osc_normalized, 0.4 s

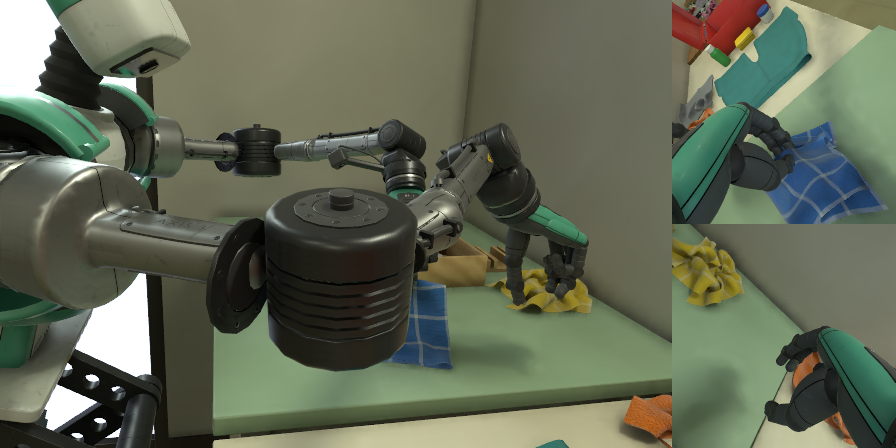R 677 -97 117, 9 1 -100, 98 15 9, 45, tips 14 17 124, 24 77 125, 7 77 125, -10 40 66, -21 39 60. L 519 10 91, 0 0 -100, 12 99 0, 0, tips 16 -45 121, 23 -59 125, 6 -57 124, -10 -43 56, -22 -42 51. Base. Camera 261 -688 377, 22 94 -26, 98 -21 4

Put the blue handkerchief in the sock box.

[0.000, 0.000, 0.000, 0.000, 0.000, 0.000, 0.06, 0.000, 0.000, 0.000, 0.000, 0.000, 0.000, 0.000, 0.000, 0.000, 0.000, 0.000, 0.000, 0.000, 0.000, 0.000, 0.002, 0.001, 0.158, 0.013, 0.004, -0.013, 1.00, 0.000, 0.000, 0.000, 0.000, 0.000, 0.000, 0.000, 0.000, 0.000, 0.000, 0.000, 0.000, 0.000, 0.000, 0.000, 0.000, 0.000, 0.000]
